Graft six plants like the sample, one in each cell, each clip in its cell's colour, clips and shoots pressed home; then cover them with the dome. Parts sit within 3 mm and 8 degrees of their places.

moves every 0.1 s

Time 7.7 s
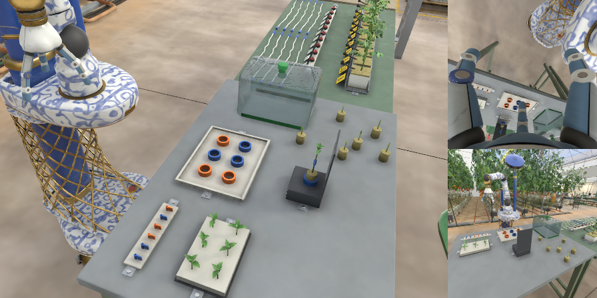C540 R397615451501600500544500590142t500418647i571541647m429541647e366542526

hold
R500497500
R500491500e500491500
R500483500e501482500
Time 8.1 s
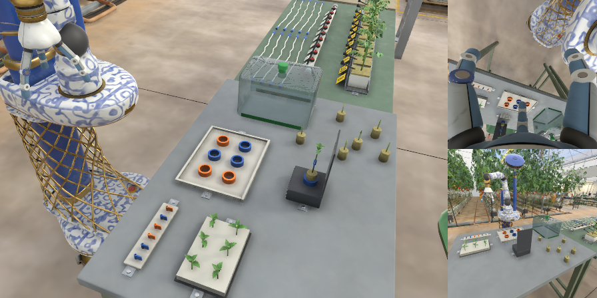C540 R397612451501600500544500590142t500418647i571541647m429541647e366541526

R500478500e500478500
R500474500e499479500
R500475500e499479500
R500479500e500479500
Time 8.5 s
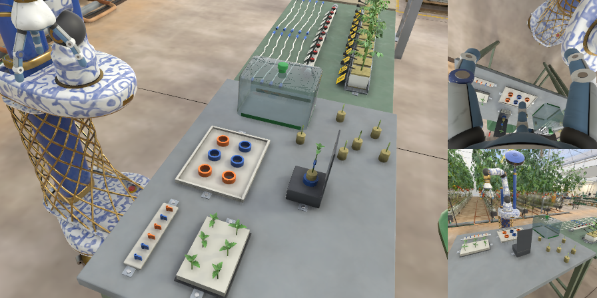C540 R397601451501600500544500590142t500418647i571541647m429541647e366531526

R500480500e501479500
R500481500e501479500
R500486500e501479499
R500493500e501488499
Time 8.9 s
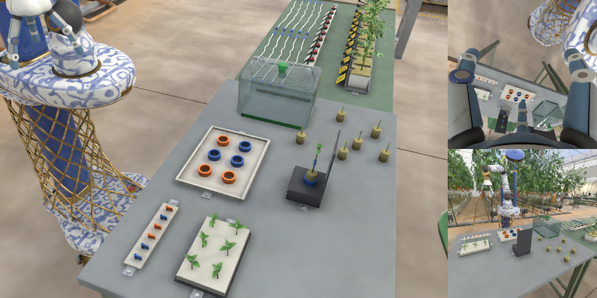C540 R397594451501600500544500590142t500418647i571541647m429541647e366522526

hold
hold
hold
hold
B501500500
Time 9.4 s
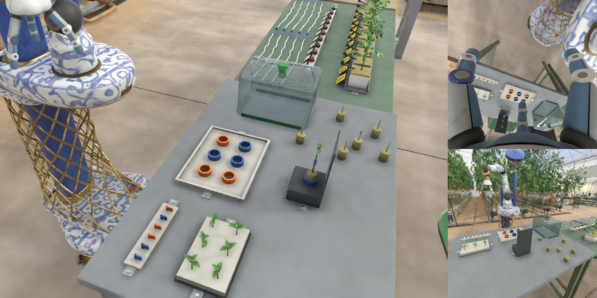C540 R397594451501600500544500590142t500418647i571541647m429541647e366521526

R500500500 B505500500
B511501500
B517501500
B522501500
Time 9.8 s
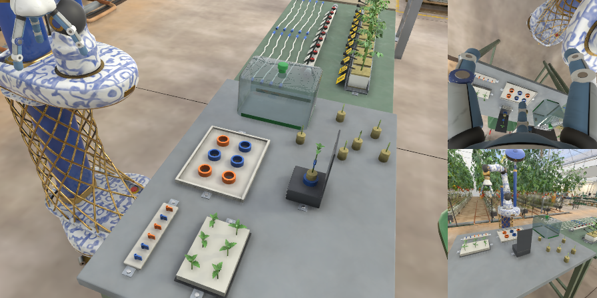C540 R401594450501600500544500590142t500418647i571541647m429541647e370521524

B527501500
B532501500
B537502500
B541502500
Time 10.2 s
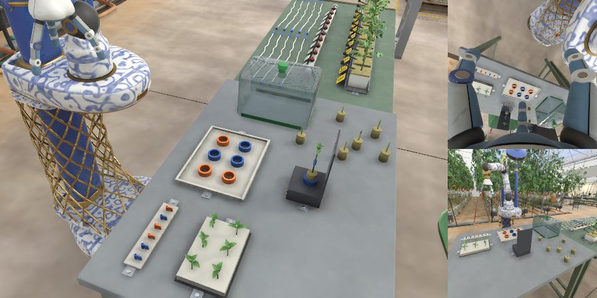C540 R412594445501600500544500590142t500418647i571541647m429541647e383521518

B544502500
B545502500
B547502499
B549502499
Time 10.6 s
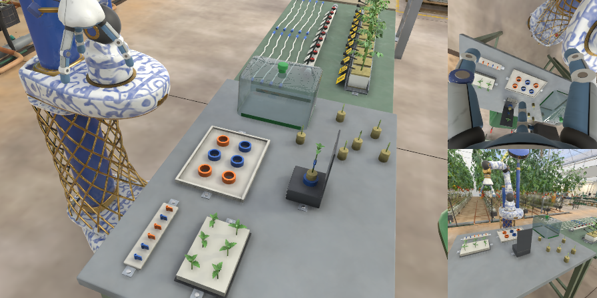C540 R432594436501600500544500590142t500418647i571541647m429541647e401521510

B549502500
B548502500
B547502500
B546502500
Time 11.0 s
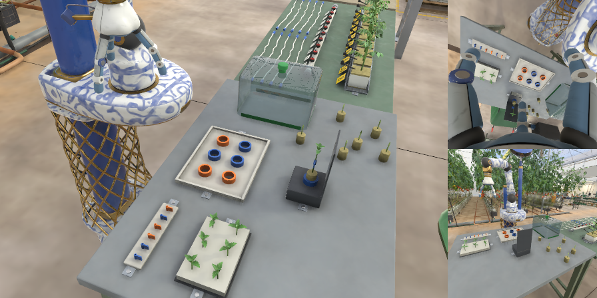C540 R450594428501600500544500590142t500418647i571541647m429541647e421521502

B543502500
B539502500
B535502500
B531502500
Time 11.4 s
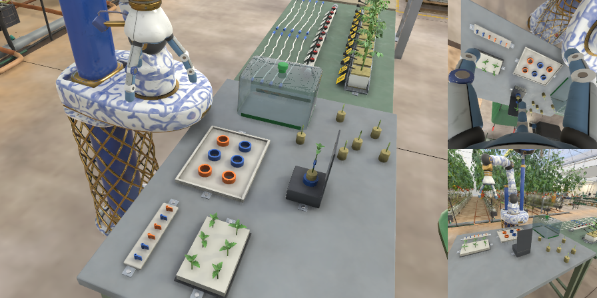C540 R469594420501600500544500590142t500418647i571541647m429541647e438521495

B526501500
B521501500
B516500500
B510500500
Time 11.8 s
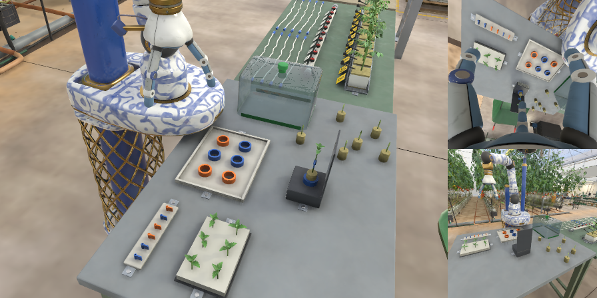C540 R478594416501600500544500590142t500418647i571541647m429541647e447521491

hold
hold
hold
hold
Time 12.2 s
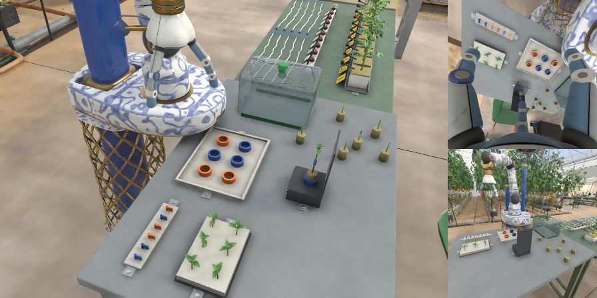C540 R478594416501600500544500590142t500418647i571541647m429541647e447521491

hold
R506497502t500505500i495497500m505497500
R513496505t500511500i491495500m509495500
R523502510t500512500i490494500m510494500
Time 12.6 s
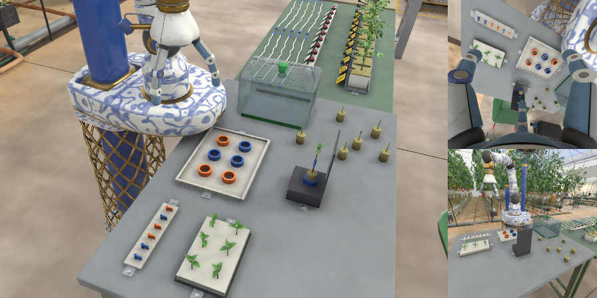C540 R481594417501600500544500590137t500423647i566538647m434538647e448521491

R533510514t500510499i491495499m509495499
R540517516t500507500i491495500m509495500
R544520518t500505500i490495500m510495500
R545521519t500505500i490494500m510494500
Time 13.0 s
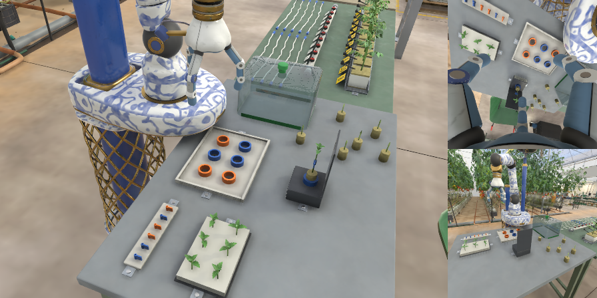C540 R498600424500600500544500590112t500435647i554532647m446532647e453521489

R545521519t500506500i490494500m510494500
R545521519t500507500i490494500m510494500
R546521518t500508500i490494500m510494500
R546521518t500509500i490494500m510494500
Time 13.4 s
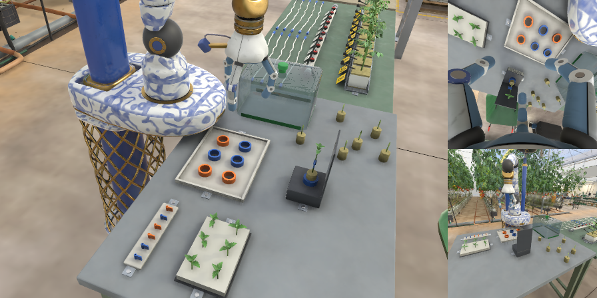C540 R516608431500600500544500590091t500441647i544525647m456525647e466521487

R546521519t500509500i490494500m510494500
R546521519t500509500i489494500m511494500
R545521518t500509500i489494500m511494500
R546521518t500512500i490494500m510494500
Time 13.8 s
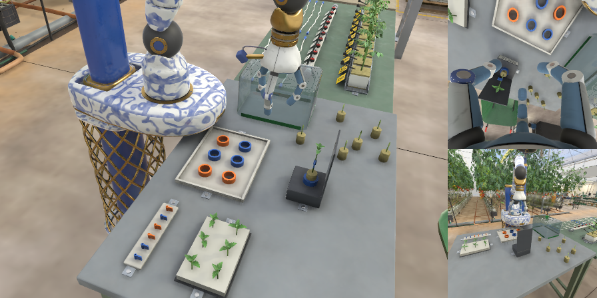C540 R538619440500600500544500590062t500454647i530518647m470518647e482523487

R546521518t500512500i495497500m505497500
R546521519t500512500i496498500m504498500
R546521518t500509500i499499500m501499500
R546521518t500507498i489493496m511493496
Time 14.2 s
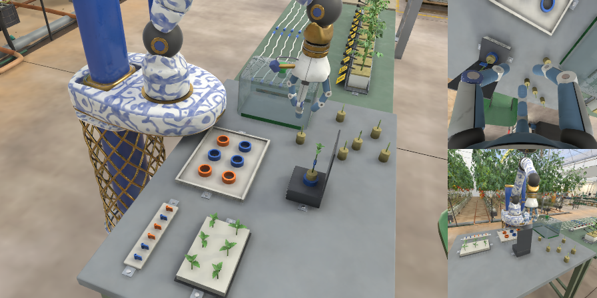C540 R559628448500600500544500590043t500468647i524514647m476514647e499530488

R546521518t500502500i499499500m501499500e537521508
R546521518t500504499i496498498m505498498
R546521519499500499500t500512496i488494494m512494494
R546521518t500500501i502501501m498501501
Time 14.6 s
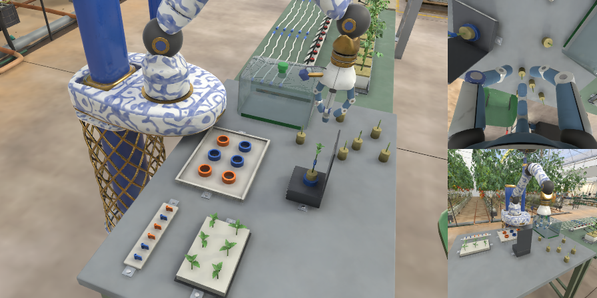C540 R579638456499600500544500590028t500475645i518510644m483510644e515540491

R547521518t500498501i506503502m494503502
R546521518
R545521518
R540520516
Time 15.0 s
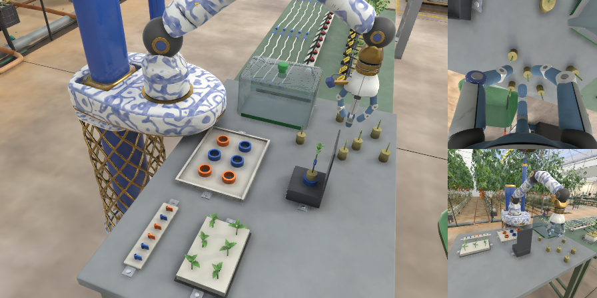C540 R599647464499600500544500590037t500473646i523513646m478513646e529555492

R533518512500499499500
R522514508
R513511504
R506506501
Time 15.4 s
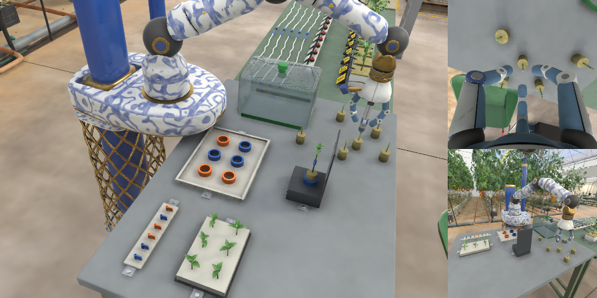C540 R609653468499600500543500590038t500473646i523513646m477513646e536567491

hold
hold
hold
hold
hold
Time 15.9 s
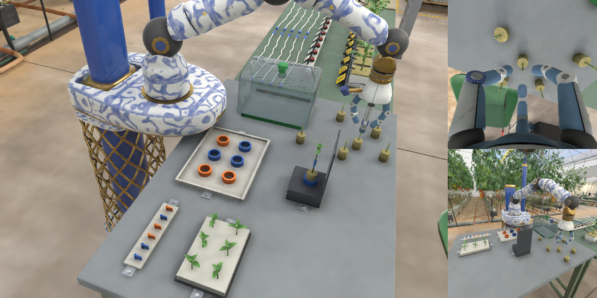C540 R610655468500600500543500590038t500473646i523513646m477513646e536567491

R500506500
R500515500
R500523500
R500527500
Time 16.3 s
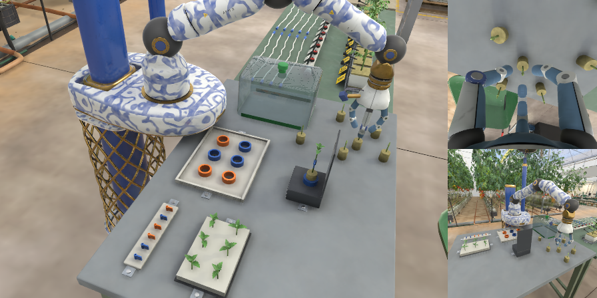C540 R610661468500600500543500590038t500473646i523513646m477513646e538570491

R500523500
R500517500e504510503
R500512500
R500509500
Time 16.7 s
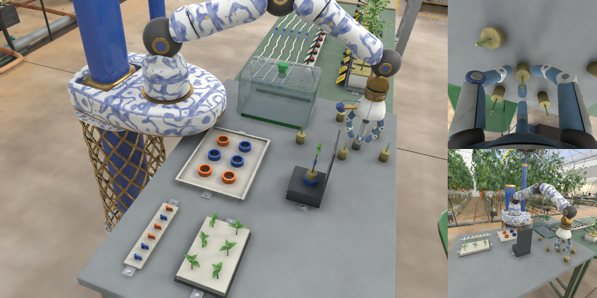C540 R610668468500600500543500590038t500473646i523513646m477513646e539574491

R500504500
R500501500
hold
Rt500502500i498499500m501499500
Rt500504500i496498500m503498500
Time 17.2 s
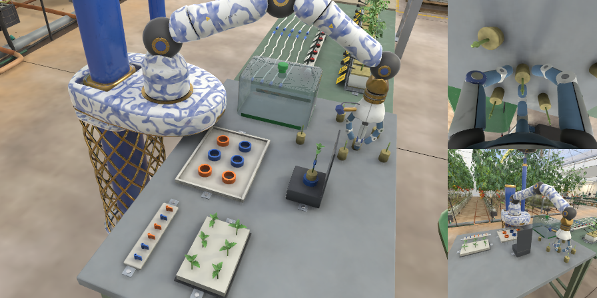C540 R610670468500600500543500590037t500474646i523513646m477513646e540575491

hold
Rt500504500i496498500m504498500
Rt500504500i496498500m504498500
Rt500504500
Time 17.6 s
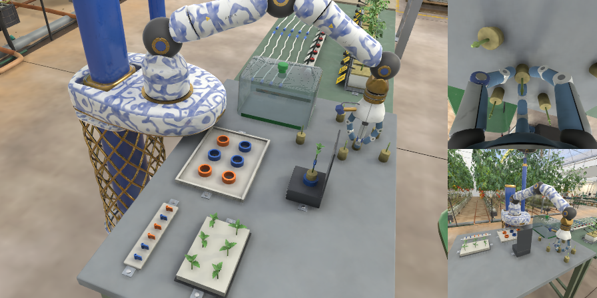C540 R610670468500600500543500590027t500479646i518511646m482511646e540575491

Rt500504500i496498500m504498500
Rt500499500i501500500
Ri501500500m501499500
Rt500503499i496497498m503498498
R500499500m503498498
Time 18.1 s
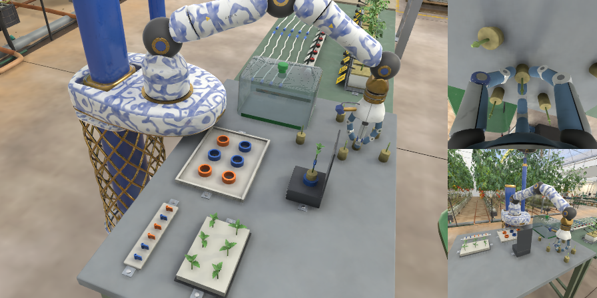C540 R610670468500600500543500590025t500479646i518510646m483509646e540575491

R499493500
R498485499
R491477498
R482473496
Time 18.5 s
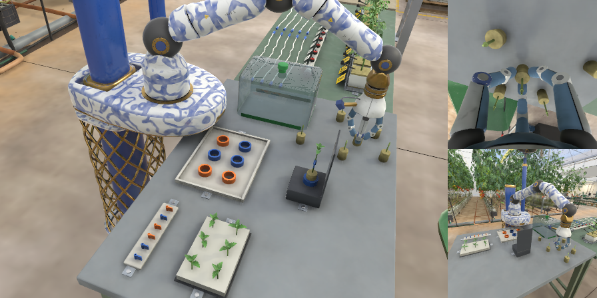C540 R609664468500600500543500590023t500480646i517510646m484509646e538570491

R467478492
R453487489
R447494487
R447498487
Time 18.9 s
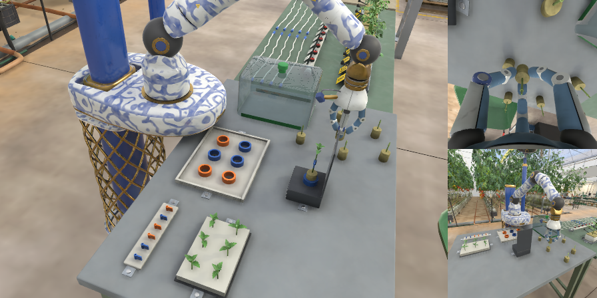C540 R590658464501600500543500590023t500480646i517510646m484509646e527552492

R447499487e476473498
R446499485e477476497
R447500484
R448500482
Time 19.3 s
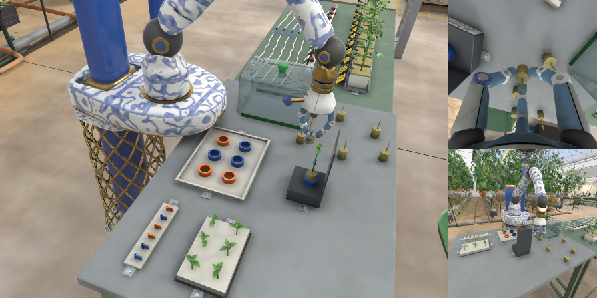C540 R567658458501600500543500590023t500480646i517510646m484509646e516541490

R449500479
R449500478
R450499476
R451499474
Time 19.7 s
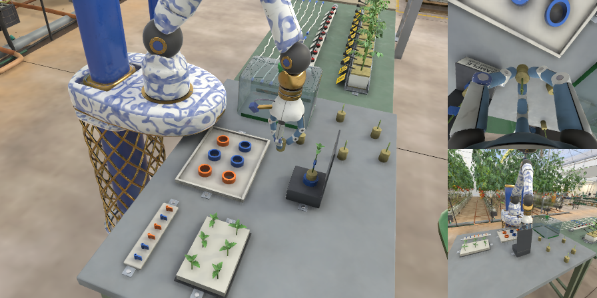C540 R544658448501600500543500590023t500480646i517510646m484509646e505533483

R453500473
R453500472501500501500e485494486
R454500472e486496486
R456501474t500503499i496499499
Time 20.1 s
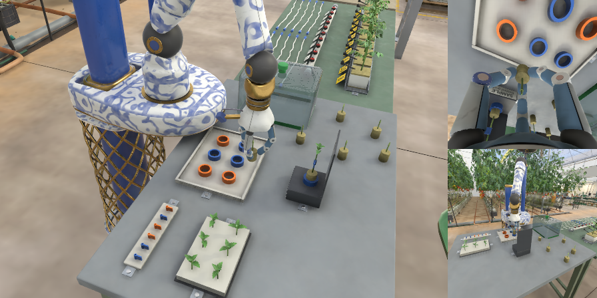C540 R523658436501600501543499590023t500480646i517510646m484509646e497530476

R463504478
R472507483
R484510490
R494512496
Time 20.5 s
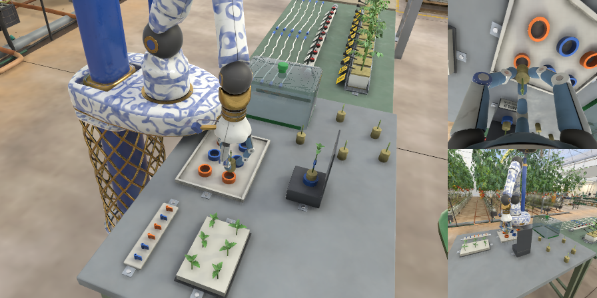C540 R511661429501600501543499590022t500481646i516510646m484509646e494531470

hold
R500502501
R500500501
hold
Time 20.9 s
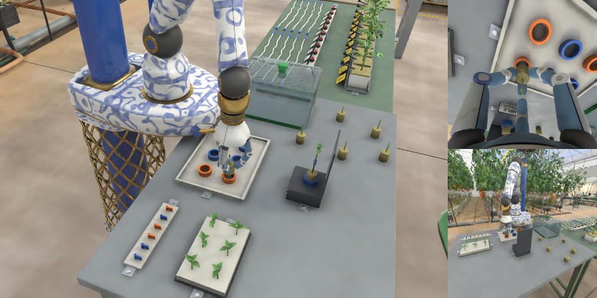C540 R510663429500600500543500590022t500481646i516510646m484509646e495532469

hold
hold
R499501500
R499502500
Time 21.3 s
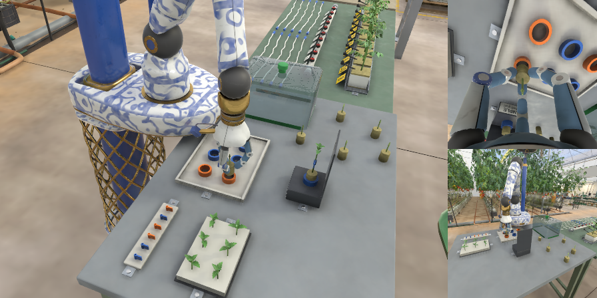C540 R510663429500600500543500590022t500481646i516510646m484509646e495532468

R499502500
R499502500m503500500
R499503500
R500504500
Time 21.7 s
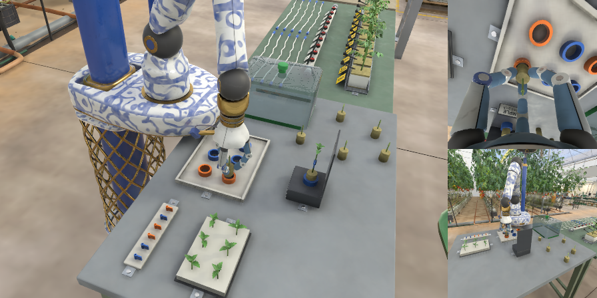C540 R510665429500600500543500590022t500481646i516511646m484510647e495532467

R500505500
R500506500
R500507500
R500508500
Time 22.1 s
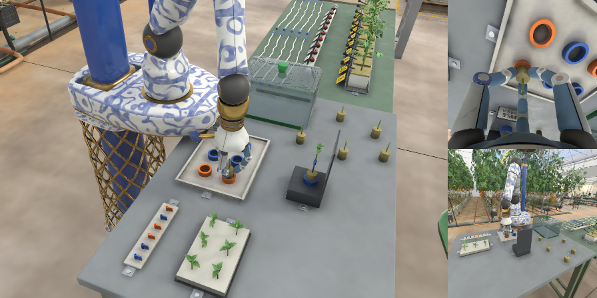C540 R510668429500600500543500590022t500481646i516511646m484510647e497534465

R500506500
R500504500i497497498m503498498
hold
hold
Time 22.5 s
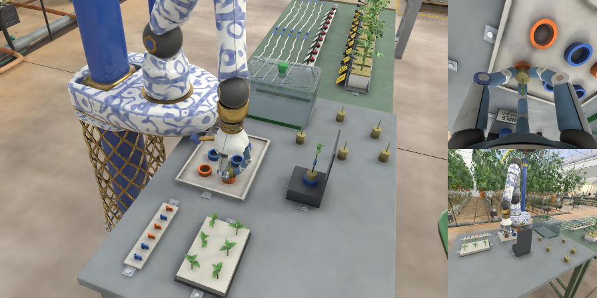C540 R510669429500600500543500590022t500481646i517510646m484510646e497535464

hold
Rt500501499i498499499m501499499
Rt500501500i500500501m500500501
Rt500499500i501501500m499501500
Rt500498500i502501500m499501500
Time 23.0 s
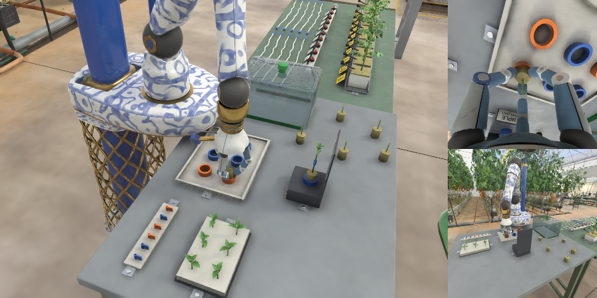C540 R510669429500600500543500590024t500480646i517511647m483510647e497535464

Rt500497500m498501500
Rt500497500i503501500m497502500
Rt500495500i504502500m495503500
Ri504502500
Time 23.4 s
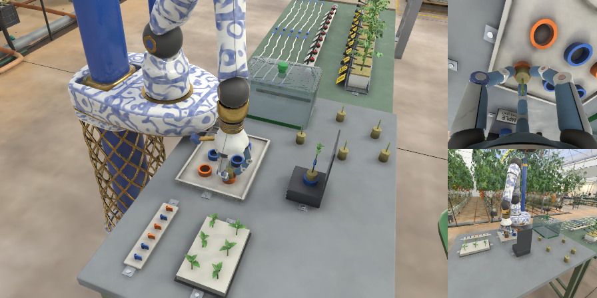C540 R510669429500600500543500590030t500477646i520512646m480512646e497535464

Rt500497500m496502500
Rt500498500i502501500
R500496500
R500488500
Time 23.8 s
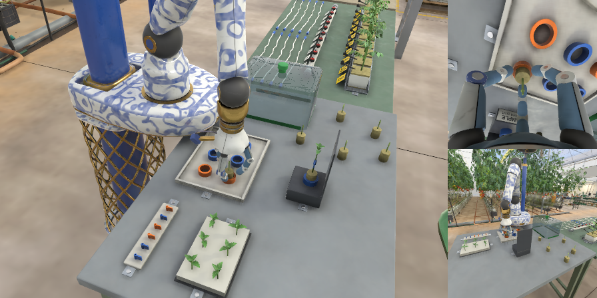C540 R510669429500600500543500590038t500473646i523513646m477514646e497535464

R501478501
R503468502
R514469506
R532481514500500499500
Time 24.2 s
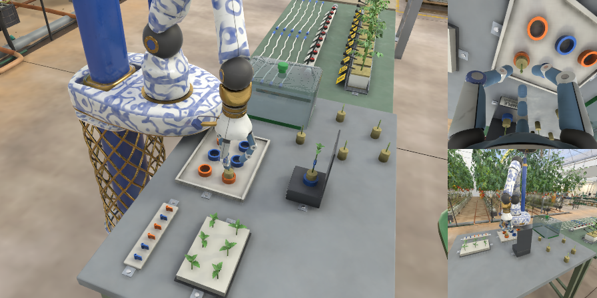C540 R512657430501600500543500590038t500473646i523514646m477514646e492529473

R546491520
R549497523500500499500e518504516
R549499523500500498500
R549500523500500497500
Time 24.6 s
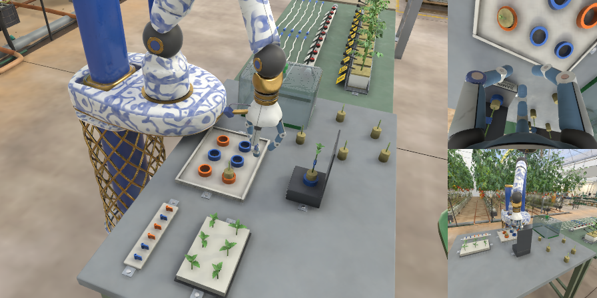C540 R533654439502600500543499590038t500473646i523514646m477514646e498530480

R548500523
R548499522500500498500
R549499522500500497500
R548499522
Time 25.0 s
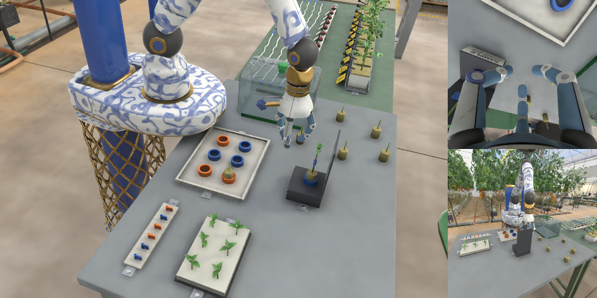C540 R555654449505600500543498590038t500473646i523514646m477514646e507535485

R548500523500500498500
R548500523500500497500e521515514
R548499522
R548499522500500497500
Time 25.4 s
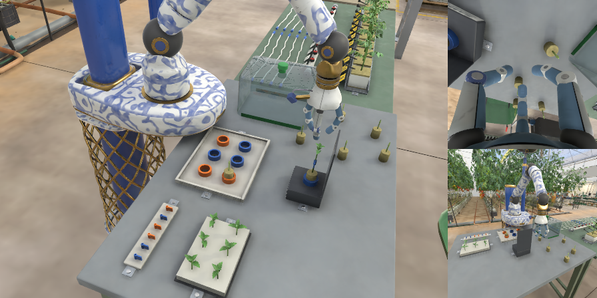C540 R577654459507600500544497590038t500473646i523514646m477514646e517542490

R549500523
R548500523500500498500
R548500522500500497500
R548499522
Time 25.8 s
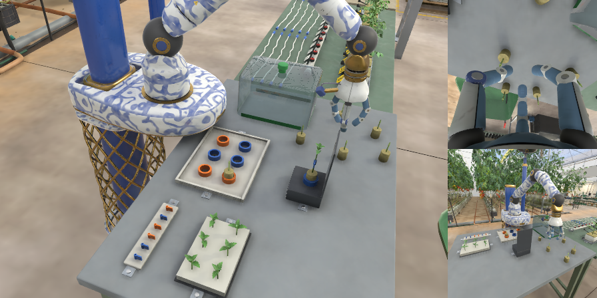C540 R598654469509600500544496590038t500473646i523514646m477514646e527552494

R548499522500500497500
R549500522
R546501521500500497500
R540502518
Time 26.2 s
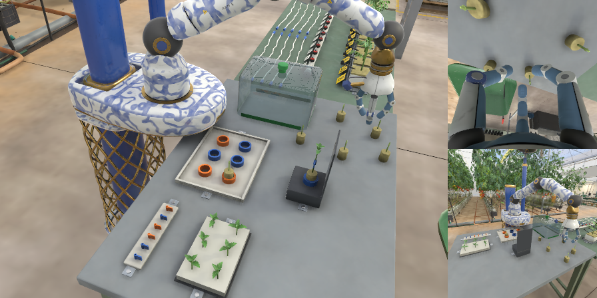C540 R620653479512599499543496590038t500473646i523514646m477514646e537567496

R530503513500500498500
R519506507500500498500
R510506503
hold
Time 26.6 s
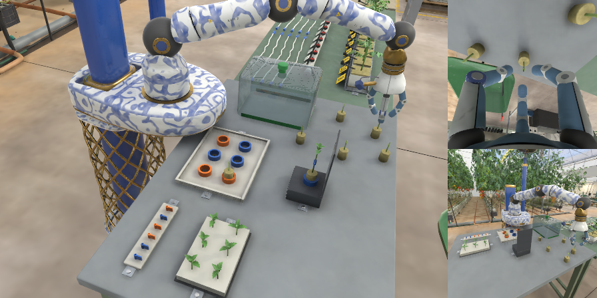C540 R629656483513599499543495590038t500473646i523514646m477514646e541580495

hold
hold
R500506500
R500514501
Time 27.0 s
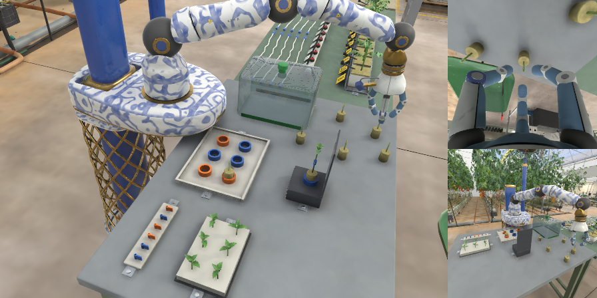C540 R629657483514599499543495590038t500473646i523514646m477514646e542580495

R501521501
R501525501
R500522500
R499516500
